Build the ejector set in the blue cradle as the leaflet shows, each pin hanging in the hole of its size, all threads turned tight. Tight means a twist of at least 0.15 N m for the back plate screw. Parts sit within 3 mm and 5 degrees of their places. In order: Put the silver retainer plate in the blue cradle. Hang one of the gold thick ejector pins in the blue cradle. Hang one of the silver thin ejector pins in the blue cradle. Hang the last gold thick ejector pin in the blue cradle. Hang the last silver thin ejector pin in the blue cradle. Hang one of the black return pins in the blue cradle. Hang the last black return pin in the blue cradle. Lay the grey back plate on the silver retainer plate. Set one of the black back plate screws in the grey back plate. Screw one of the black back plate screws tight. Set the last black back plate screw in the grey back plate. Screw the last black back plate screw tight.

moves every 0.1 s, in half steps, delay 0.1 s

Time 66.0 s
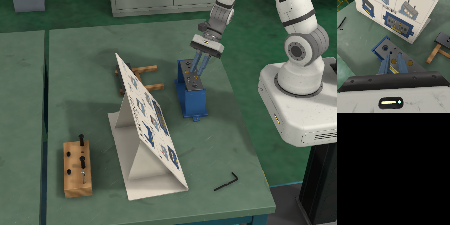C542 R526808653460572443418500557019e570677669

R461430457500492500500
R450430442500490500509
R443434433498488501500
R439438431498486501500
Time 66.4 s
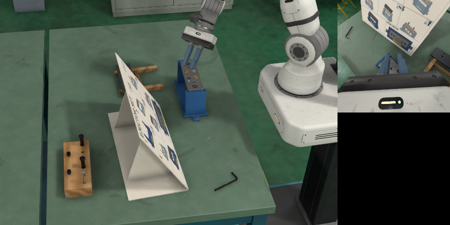C542 R517793644464572441415500552021e575669656

R439440431500486500500
R438440429500488500500
R438440429498488501500
R436440430498488501500
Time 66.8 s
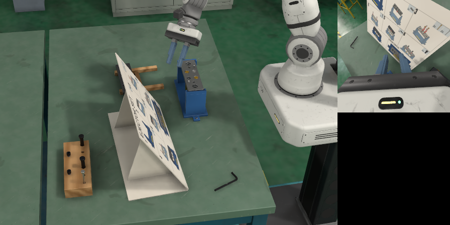C542 R504781629470572438410500544028e577666645

R436440430498488501500
R438442429498488501500
R437446427500486500500
R434450427500486500500
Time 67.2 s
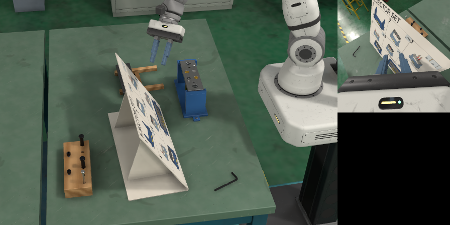C542 R491768614475572435406500535028e576666638

R432456424498486501500
R434462420498486501500
R432472418498486501500
R431484417498486501500
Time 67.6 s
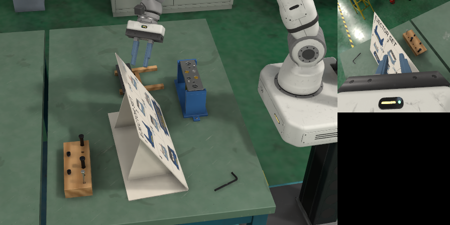C542 R477760597483572433403500525028e568669633

R433502415500488500500
R434518414500488500500
R438534416498488501500
R439548421498488501500
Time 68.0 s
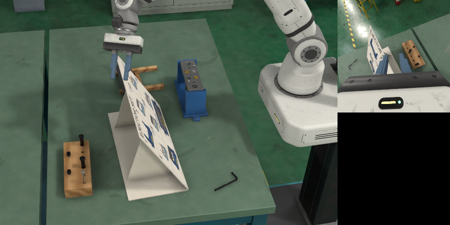C542 R463761579489572432401500516028e555677626

R444560424498488501500
R449568428498490501500
R453576433498490501500
R455580436498492501500
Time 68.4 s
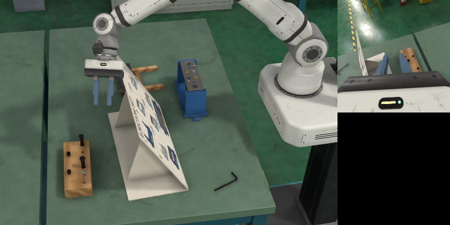C542 R452773563495572431400500507028e540690618

R457584438500492500500
R459584438500492500500
R462588441500492503500
R464590447500494503500
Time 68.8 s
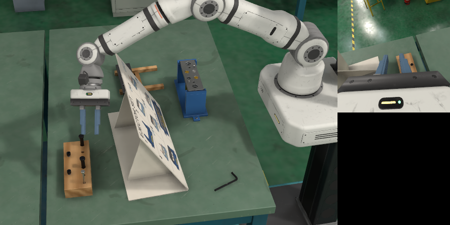C542 R443791550500572431400501500028e528709611

R471586457498494501500
R478576467
R487556482
R494536492
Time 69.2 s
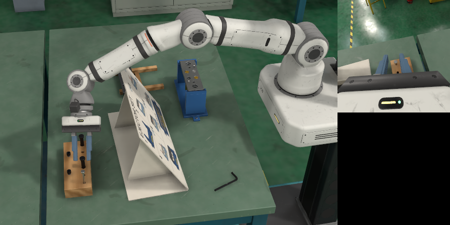C542 R438808541503572430400500497028e520729605

R499516498
hold
hold
R500506500500498500492
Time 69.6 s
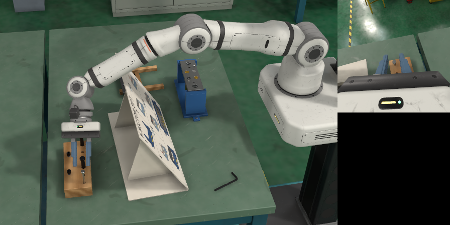C542 R437811541502572430400500497028e519734604

R500516500
R500526500
R501526502
R501524502
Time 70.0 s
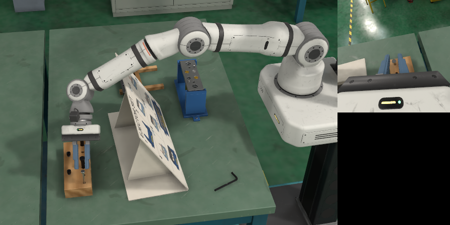C542 R437815541503572430400500496020e519736604

R500520500
R500512500
hold
hold
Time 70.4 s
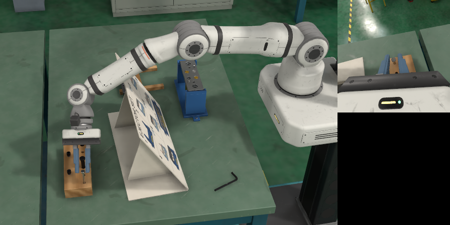C542 R437818541503572430400500496020e518739604

R500498500501500502480
hold
R502500499500500500500
hold
hold
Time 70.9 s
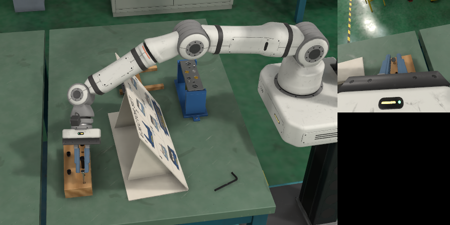C542 R437818541503572431400500496012e518738604

hold
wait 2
R500488500
R500472500
R500444500
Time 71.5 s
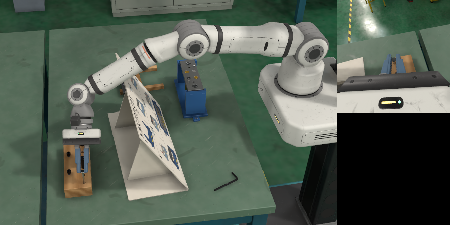C542 R437817541503572430400500496011e518738604

R501420502
R501398502
R504388505
R508386514500502500500
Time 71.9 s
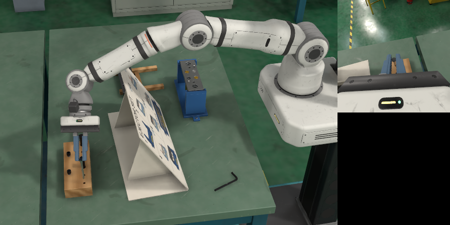C542 R437802541503572430400500496011e521729605

R516388525500504500500
R524394539500506500500
R528398549500506500500
R534404557500506500500
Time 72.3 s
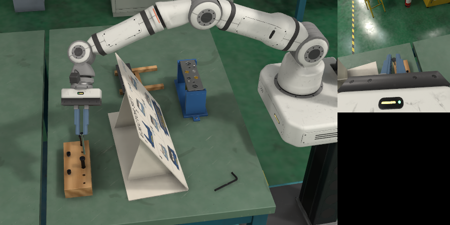C542 R440779546500572430400499499011e527711608

R538408562502508499500
R541414566502508499500
R544416570500508500500
R546422573499510498500
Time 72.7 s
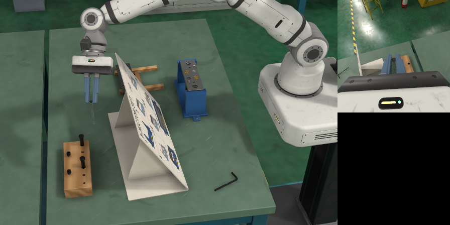C542 R448760558496572431400499505011e538693615

R548426576500510497500
R551436579502510499500
R556448583500512500500
R562464588500512500500
